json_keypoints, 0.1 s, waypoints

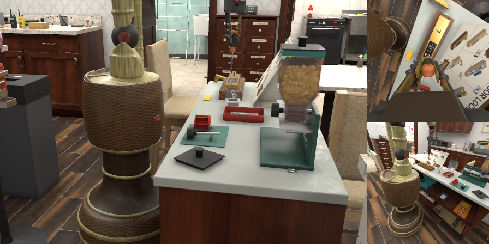R 464 266 1039, 0 1 -100, 71 70 0, 31. Base. Camera 1109 -1416 1241, -45 83 -33, 88 48 0
{"arm": {"points": [463.9, 265.3, 1159.1, 445.5, 248.3, 1039.0, 481.5, 284.0, 1039.2]}, "base": [0.0, 0.0, 0.000]}

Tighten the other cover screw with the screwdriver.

{"arm": {"points": [475.5, 217.3, 1149.1, 474.0, 206.9, 1029.1, 478.0, 226.5, 1029.1]}, "base": [-0.1, -0.1, -0.001]}
